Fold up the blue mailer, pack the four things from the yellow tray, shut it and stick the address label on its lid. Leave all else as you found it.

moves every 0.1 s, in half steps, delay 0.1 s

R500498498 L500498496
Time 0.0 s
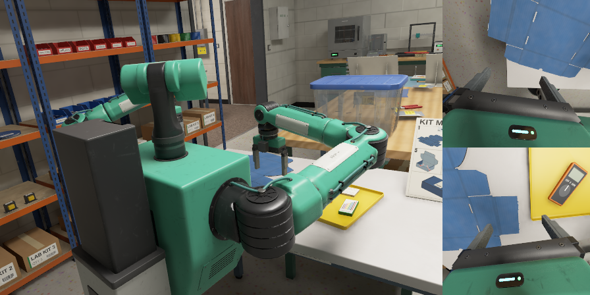C519 R535626531500600500571500430110e588583456 L442602589499600500571500430110e361575555

R500496498 L500496496
R500490496e498494502 L500490498e502490500
R500484496e500486502 L500482498e502482500
R500476496e500478502 L500474496e502474502
R500470498e498472502 L498468496e502468502
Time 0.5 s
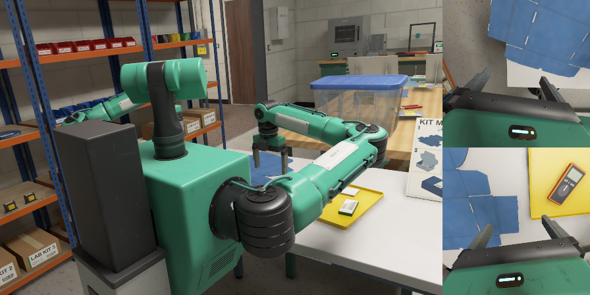C519 R535624531500600499571500430110e588581456 L442600589499600500571500430110e361574554

R498462498e498466502 L498462498e502462500
R498456498e498464502 L500456498e504458500
R500450496e498462502 L500450496e504456502
R500452496e498458502 L500450496e504454502
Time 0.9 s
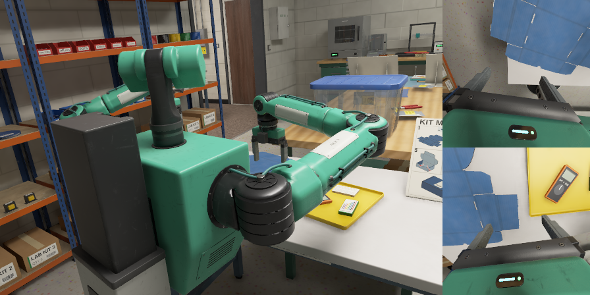C519 R534615532500600499571500430110e588572456 L442591589499600500571500430110e361564555

R500458498e498460502 L500456496e502456502
R500458498e498460502 L500458498e502456502
R500454498e498458502 L500454498e502454500
R500460496e498462502 L500460496e502458500
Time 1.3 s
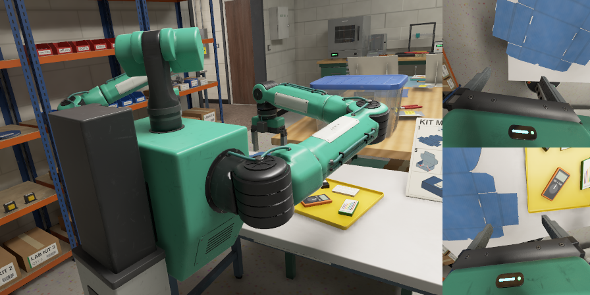C519 R535606532500600499571500430110e588562456 L442582589499600500571500430110e361555555

R500466496e500468502 L500464496e502464502
R500458498e498462502 L500456498e502458502
R500454498e498458502 L500454498e502454500
R500462496e498464502 L498462496e502460500
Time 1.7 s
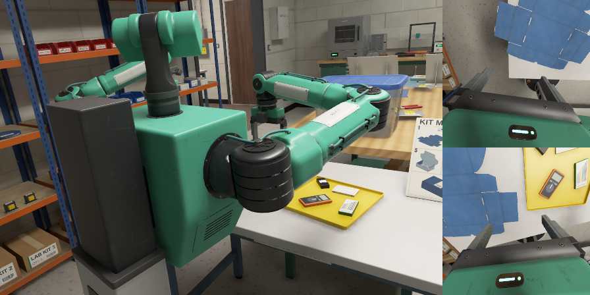C519 R535598532500600499571500430110e588556456 L442574589499600500571500430110e361549555

R500464496e498468502 L498464496e502464502
R500460498e498464502 L500460496e502460502
R500458498e498462502 L500458496e502456502
R500456496e498458502 L500454496e502454502
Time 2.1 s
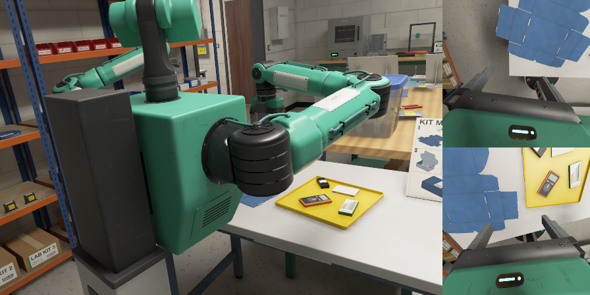C519 R535590532500600499571500430110e588548456 L442566589499600500571500430110e361541555

R498454496e498456502 L500452496e502452502
R498452496e498456502 L500452496e502450500
R500454496e498460502 L500454496e502454500
R500460496e498464502 L500460498e502460502
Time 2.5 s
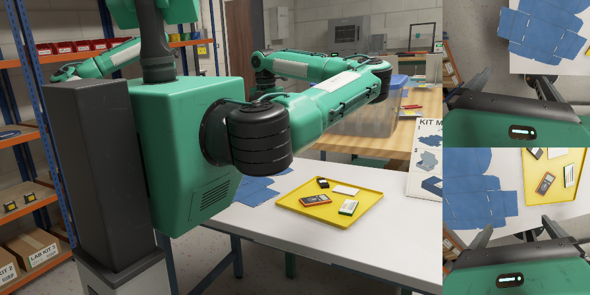C519 R535581531500600499571500430110e588539456 L442557589499600500571500430110e361531555

R500460498e498462502 L500458498e502458502
R500458498e498460504 L500456496e502456500
R500458496e498462502 L498458496e502458500
R500460496e498464502 L498460496e502460502
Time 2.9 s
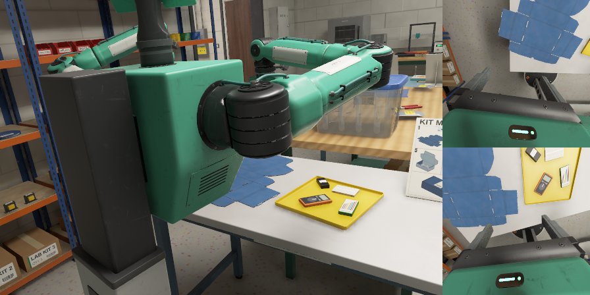C519 R535572532500600499571500430110e588530456 L442548589499600500571500430110e361522555

R500458496e498460502 L500456496e502456502
R500456498e498460504 L500456496e502454502
R500456496e498460504 L500456496e502454500
R498458496e498460502 L500456496e502456500
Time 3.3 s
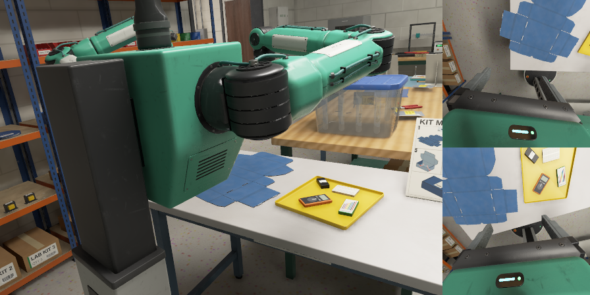C519 R535563532500600499571500430110e588521456 L442539589499600500571500430110e361514555

R498460496e498464502 L500460496e502460502
R500456498e498460504 L500456496e502456502
R500452498e498456502 L500452496e502452502
R500454496e498456502 L498454496e502452500
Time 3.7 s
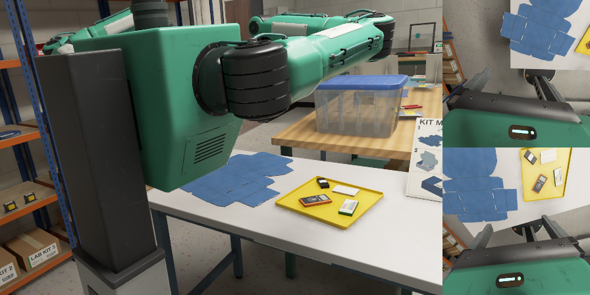C519 R535553532500600499571500430110e588510456 L442529589499600500571500430110e361503555

R500458496e498462502 L498458496e502456500
R500462496e498466502 L500460496e504460502
R500462496e498464502 L500460496e504458502
R500464496e498464502 L500464496e502460502
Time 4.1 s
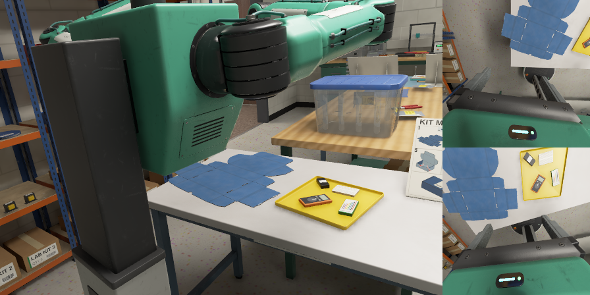C519 R535545532500600499571500430110e588501456 L442521589499600500571500430110e361494554

R500470496e500468502 L500470496e500462502
R498478496e498476502 L500476496e500470502
R498486496 L500484496e504482502
Le502490500
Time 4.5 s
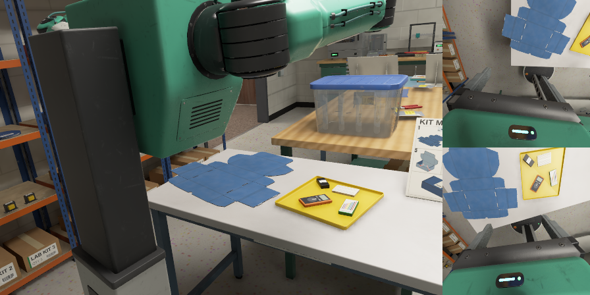C519 R534540531500600499571500430110e589496456 L442515589499600500571500430110e361489555

hold
hold
R500496496
hold
R497504494500500500460 L505504492500502500460
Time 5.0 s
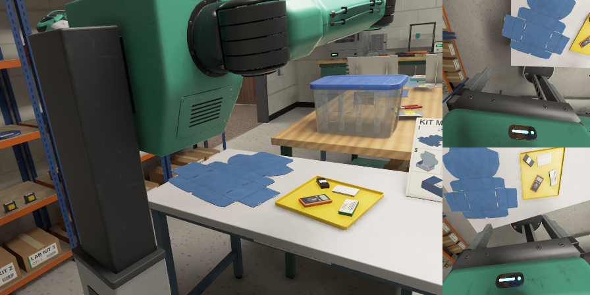C519 R535539532500600499571500430110e589496456 L442515589499600500571500430110e361488554

R482546476498500502460 L536536477500518500500e517502513
R467590459498502506462 L571570462502534500500e534504527
R462610451496502506500 L590590453502540500500e546494532
R460612451496502506500 L594590452500542500500e552480532
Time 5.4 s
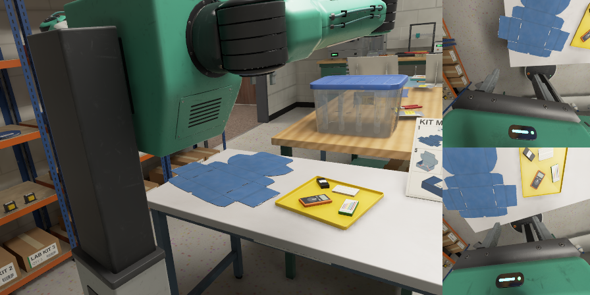C519 R531549528498600498571500430062e590502455 L450523585499600500562501421070e364489557

R458612450495502508500 L590590451500542500500e563486537
R456612450495502508500 L588592449500542498500
R456610450496502506500 L588592449500542498500
R456610450496502506500 L590590451500544498500
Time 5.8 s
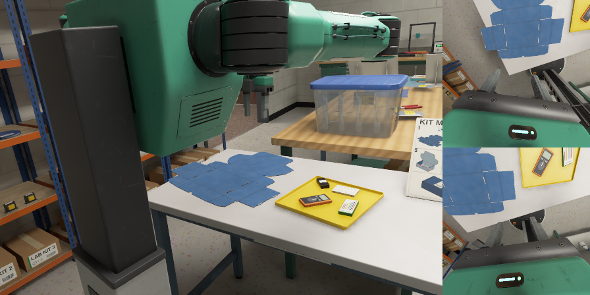C519 R522574518493600495570501428060e591517453 L469543576498600500535501406070e377486565

R458610450496502506500e491568491 L592590451500542498500e607488539
R458612448495502508500e487568489 L592592451500542498500e618492534
R458610450495502508500e485570487 L592590451500542498500
R458612448496502506500e481574486 L592592449500544498500
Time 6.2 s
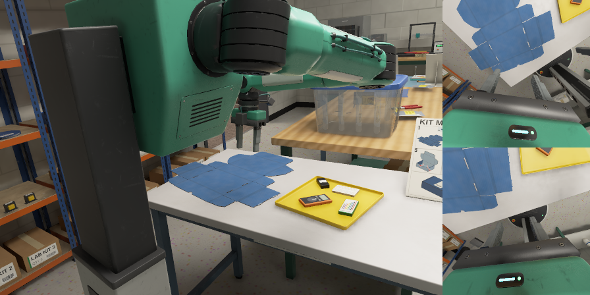C519 R513598508489599491569501427060e588532451 L488563566499600500505500400070e399483573

R458610450496502506500e477572486 L590590451502542498500
R460604455496502506500e477568484 L590592451500542498500
R474562470e485540491 L590592453500542498500
R491520487 L590592453502544498500
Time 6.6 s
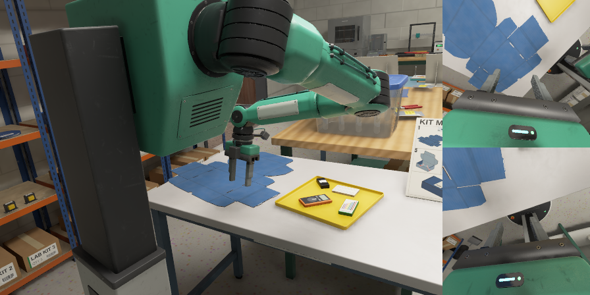C519 R504622498485598487567501426060e584547448 L507584556499600500473500404070e427488577

L592590451502544498500
L592590451500542498500
L592592451500542498500e615566467
L590590453502542498500e612568457
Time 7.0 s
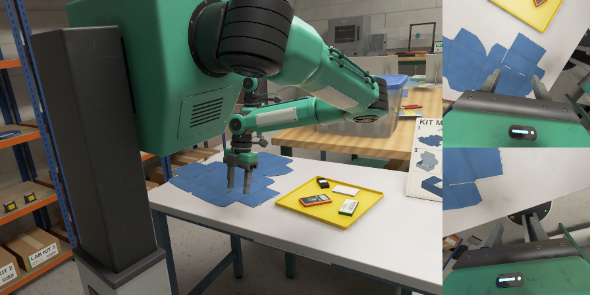C519 R503625497484598487567501426060e583549448 L529606544499600500441499419070e458504572

L592592453502542498500e607574449
L584584457500540498500e589576447
L552554472500526498500e557550463
L519516490e521518486
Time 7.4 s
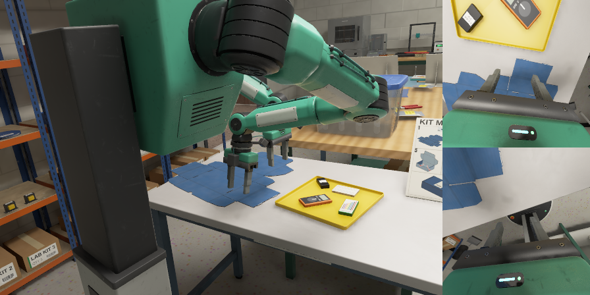C519 R503625497484598487567501426060e583549448 L545624536499600499422499437070e474516564

hold
L498496500502500498500
hold
hold
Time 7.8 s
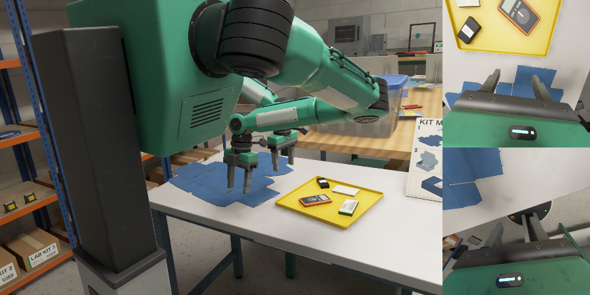C519 R503625497484598487567501426060e583549448 L548626535500600500420500441070e476518562

hold
hold
R498498498
L498496498
L498496498
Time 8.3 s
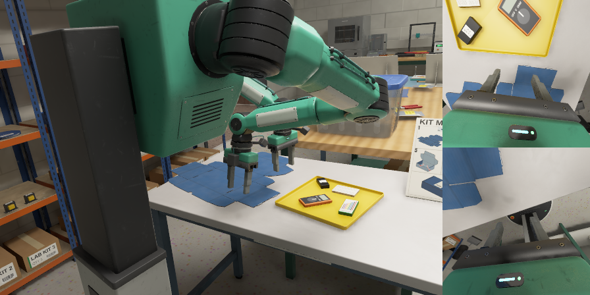C519 R503625497484598487567501426060e583549448 L548626535500600500420500441070e476518562

R498498498
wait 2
B500503500
B501511501
B502523502
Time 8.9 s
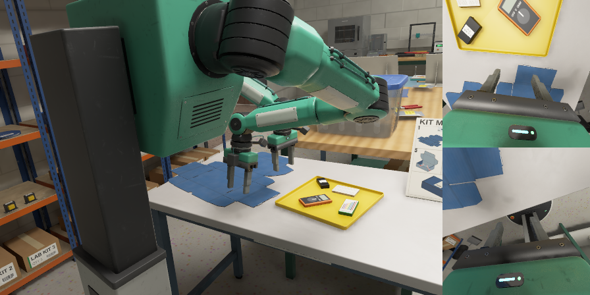C519 R502625497484598488567502426060e582549449 L547626535500600501420500441070e475517564

B502535502
B503546503
B504554504
B504560505
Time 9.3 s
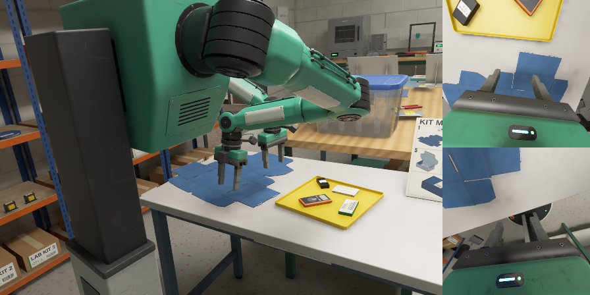C519 R493625507484598488568502427060e573549459 L538626546500600501420500440070e465517573

B504564505
B504565505
R498498498 B504564505
B504561505
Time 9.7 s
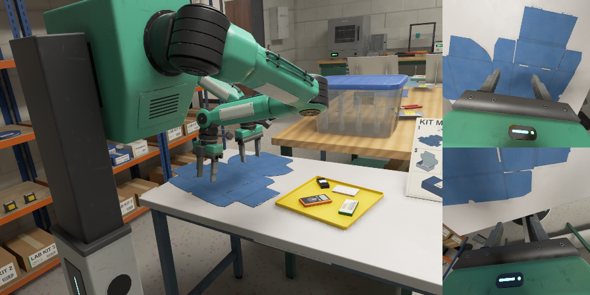C519 R471625531485598487569501428060e550549486 L515626570500600500421500439070e440517598

B504555504
B503546504
B503537503
B502524502
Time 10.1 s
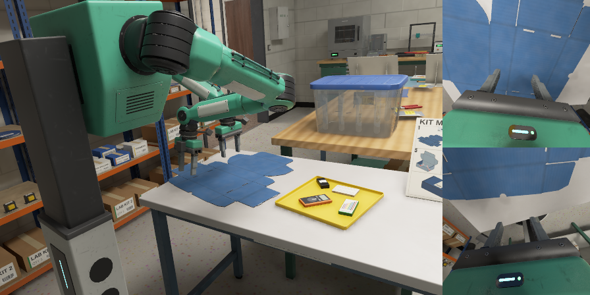C519 R456625546485598487570501428060e538549500 L499626586500600500422500438070e427517611

B501512501
hold
R502498494
hold
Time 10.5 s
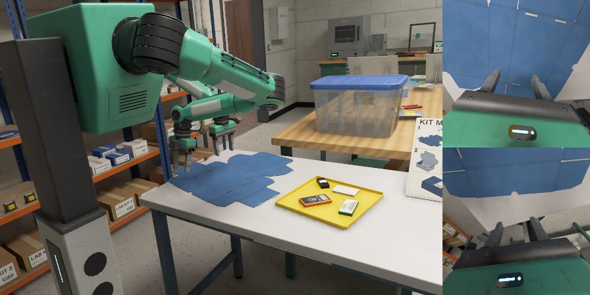C519 R451625551485598487570501429060e534549505 L495626591500600500422500438070e422517616

hold
hold
hold
hold
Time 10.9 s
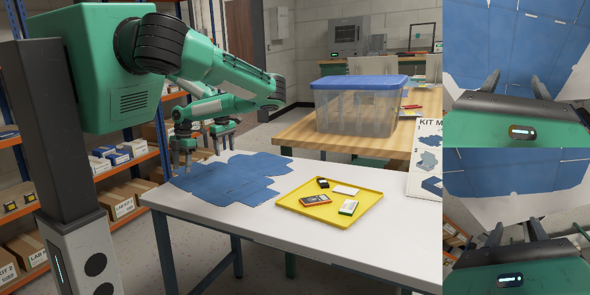C519 R451625551485598487570501429060e533549505 L495626591500600500422500438070e422517616

hold
R500530496 L500544496
R500562498 L498592496
R500578498 L498616496e521584468
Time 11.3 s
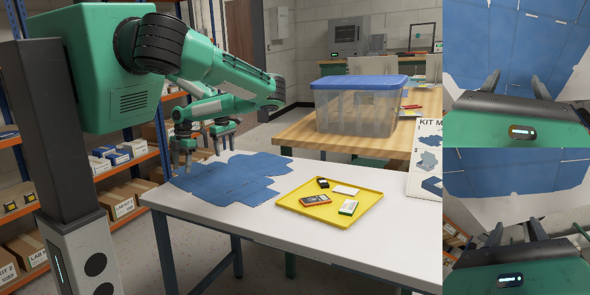C519 R451629550485598487570501429060e532553504 L495632590500600500422500438070e424525614

R500576498 L500606498e519576465
R500574496 L500572498e514554473
R500572496 L498540498
R500552496502500502500 L498518500
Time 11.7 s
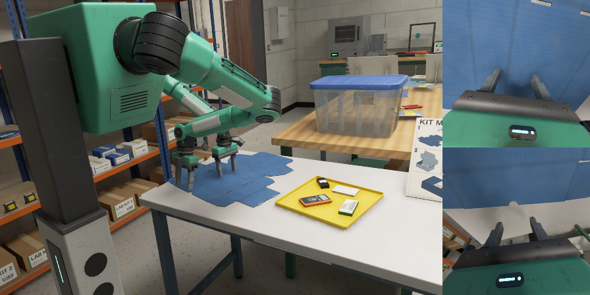C519 R451644551485598487570501429060e529559503 L495651590499600500422500438070e426535609

R500532500504500504500 L496518498
R508514505 L496520498
R515508511
R523508518e504494502
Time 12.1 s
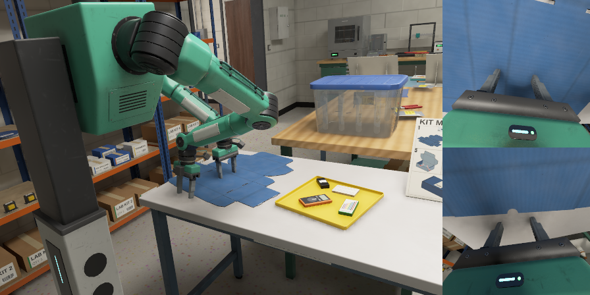C519 R451651550483598487570503429060e527562501 L495652590500600500422500438070e427537608

R528508522e506492502
R525508518
hold
hold
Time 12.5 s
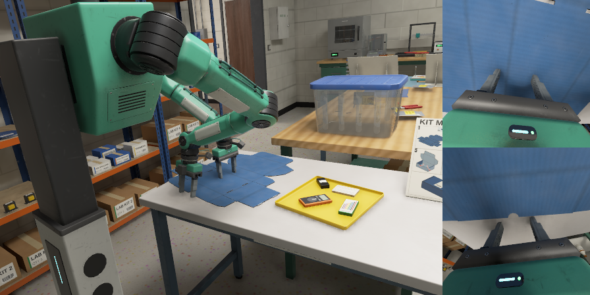C519 R453651552482598486569503428059e527561502 L495652590500600500422500438070e427537608

hold
hold
R511502507495498490500
R511496509488500481500
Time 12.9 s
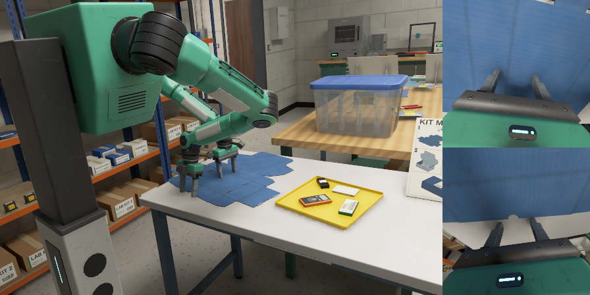C519 R454651552483597485569501428059e527561502 L495652590500600500422500438070e427537608

R509494511491508487500
R511496513499518492500
R509496511511520489500
R507496507521514484500
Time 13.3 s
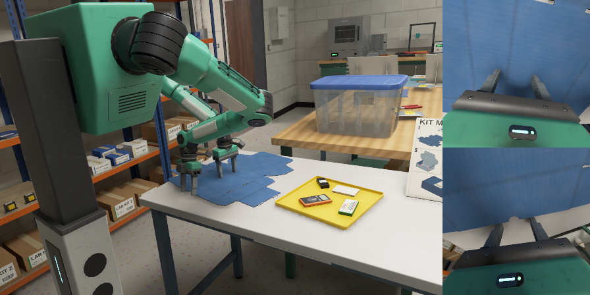C519 R455650553489597481562491422060e524561505 L495652591500600500422500438069e427537608

R508494505527504484500e514486499
R510490505527496486500
R510484505519494490500
R508478505508496495500
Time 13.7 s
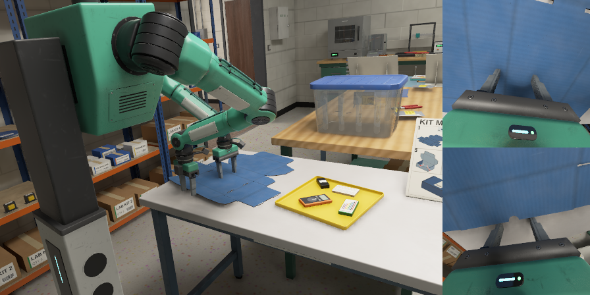C519 R455649554499600499562500421060e527559505 L496652591500600500422500438069e427537608

R509472507507498493500
R513468509511500487500
R519464516515500483500
R524462520516500481500e507470517
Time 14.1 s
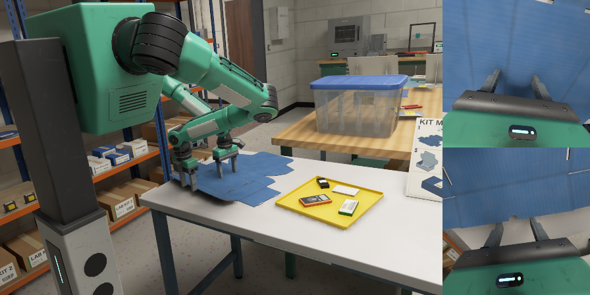C519 R456644555505600504563500422060e527557506 L496652591500600500422500438069e427537608

R534462527516500479500e506468519
R543468534516500479500e507470517
R553480540516500479500e507474511
R559492545516500479500e505480508
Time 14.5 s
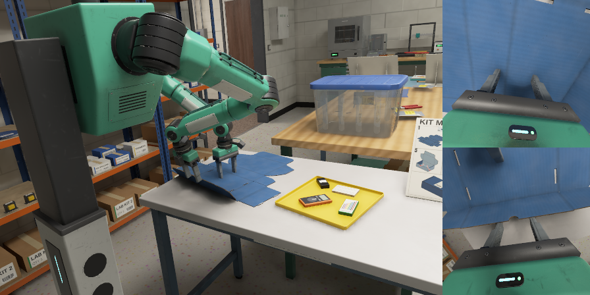C519 R463637560518597515563500422060e529551509 L496652591500600500422500438069e427537608

R557506543514500481500e502490506
R551520538513500483500e498500504
R543528534511500487500e494506502
R534526525509500491500e494506502
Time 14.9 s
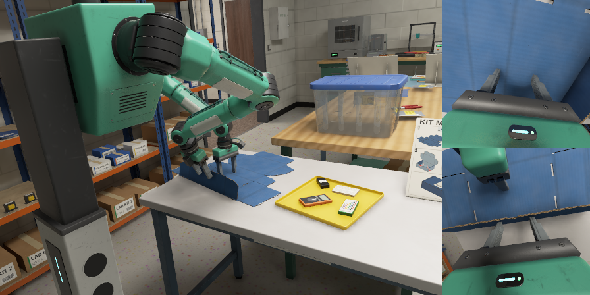C519 R473639568530592524563500422060e529549510 L496652591500600500422500438069e427537608

R527524518504500494500
R517518511
R498486496500500500500
R481454482498500504500
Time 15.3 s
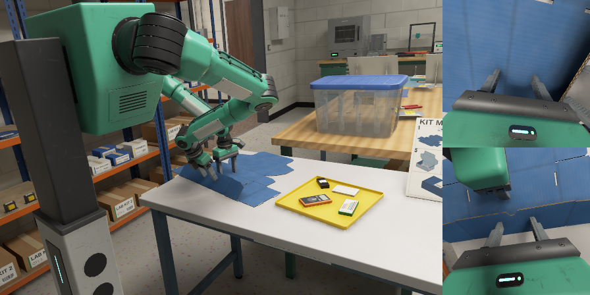C519 R477643571533591526563500422060e528550511 L496652591500600500422500438069e427537608

R468428475493500507500e518468503
R464422471491500511500e518462505
R476446480493500507500
hold
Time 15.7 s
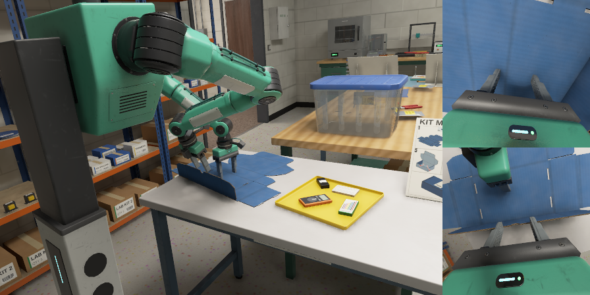C519 R471629566527594523563501422060e531545511 L496652591500600500422500438069e427537608

hold
hold
hold
hold
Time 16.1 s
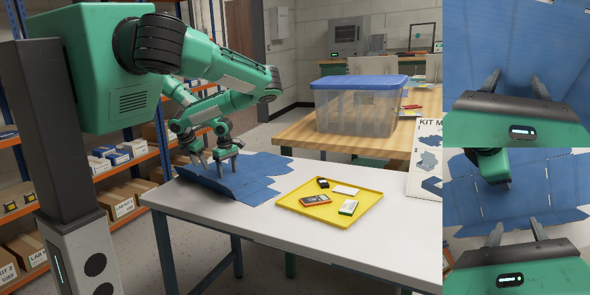C519 R470628566527594522563500422060e531544511 L496652591500600500422500438069e427537608

R500498502
hold
hold
hold
R509500467494462498460
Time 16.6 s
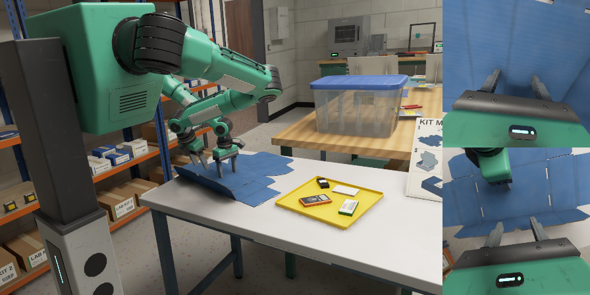C519 R470628566527594522563500422060e531544511 L496652591500600500422500438069e427537608

R518500431486424495460e550452472
R525500414484410495460e557436469
R523502416484408495470e548434472
R523502416484408495500e547442464
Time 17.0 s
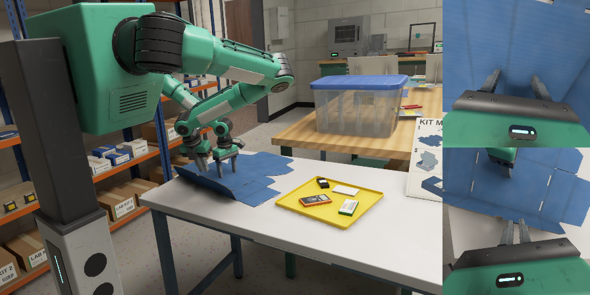C519 R475628550516595526596491473000e542532505 L496652591500600500422500438069e427537608

R523500416484408495500e549476438
R521502415485410493500e553504416
R523508416485412493500e548516408
R521532436486428495500e530530422
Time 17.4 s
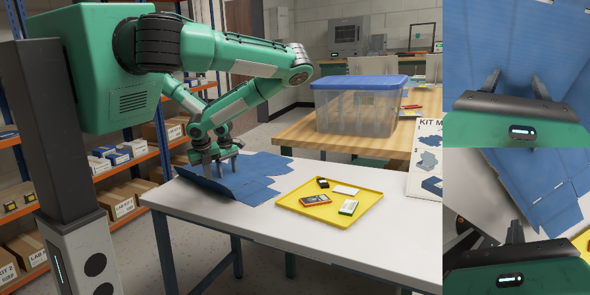C519 R480629533505597522591487539000e552530489 L496652591500600500422500438069e427537608

R520560457490448497500e516548433
R525578484496472498500e502556450
R536576503e497552458
R541540509e503530458
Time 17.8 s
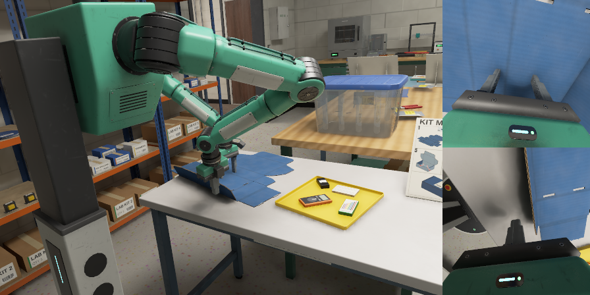C519 R486644528501598519578488561000e554541478 L496652591500600500422500438069e427537608

R547500510e513496463
R549478518
R549472534
R538472551
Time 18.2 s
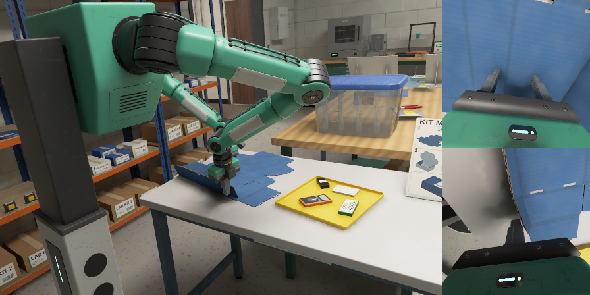C519 R495642531501598519578487561000e556539472 L496652591500600500422500438069e427537608

R523474566
R500480570
R485486565
R471492554e477500556
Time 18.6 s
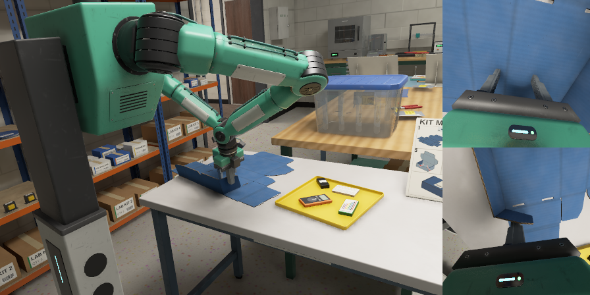C519 R498638544501598519578488561000e556534478 L496652591500600500422500438069e427537608

R462498545
R455506530
R452510520
R451514508
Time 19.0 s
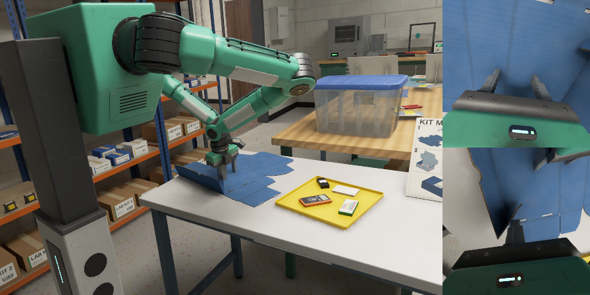C519 R489638553501598519579488561000e549537490 L496652591500600500422500438069e427537608

R460510499
R496482498
R530448500
R551422492e539432469
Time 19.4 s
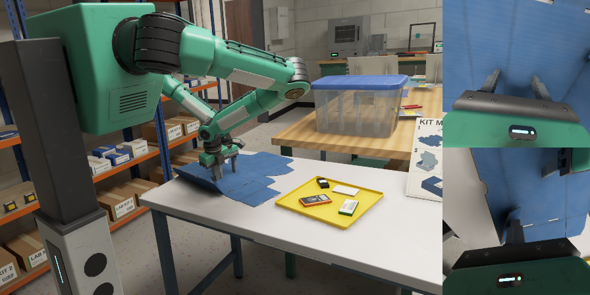C519 R487635553501598519578487561000e550536491 L496652591500600500422500438069e427537608

R550418482e539428463
R531446487
R510480495
hold
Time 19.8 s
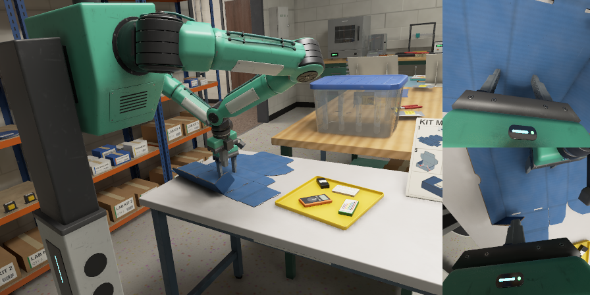C519 R494623550501598519578487561000e555526485 L496652591500600500422500438069e427537608

hold
hold
hold
hold
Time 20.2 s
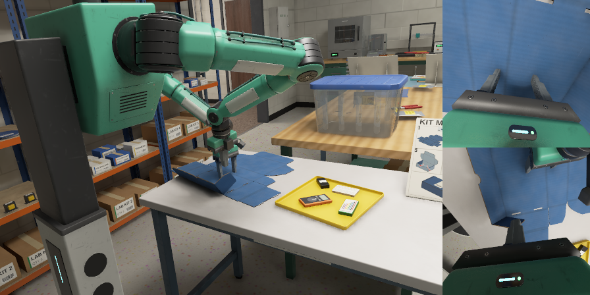C519 R494623550501598519578487561000e555526485 L496652591500600500422500438069e427537608

R500502500
hold
hold
hold
R542502503490496497526 L496492500
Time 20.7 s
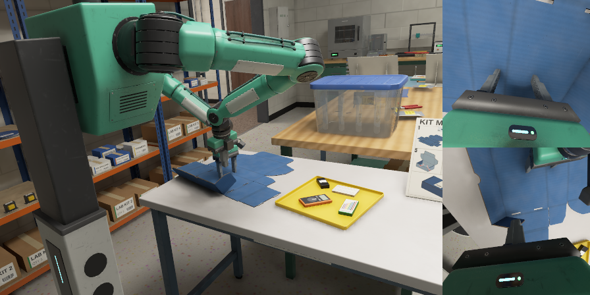C519 R494623550501598519578488561000e555526485 L496652591500600500422500438069e427537608

R586508507481490492500 L498470506
R606508509479488490500 L511464533
R604506507479488492500 L515476555e500492502
R604506507479490492500 L517498562e505510492
